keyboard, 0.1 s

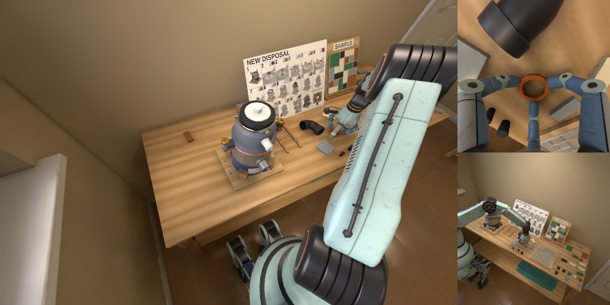R 498 630 532, 0 100 1, 69 -1 72, 47, tips 0 -33 138, 27 16 136, -27 15 136. Base. Camera 637, 0 83 55, 100 0 0

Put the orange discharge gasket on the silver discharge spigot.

> z8
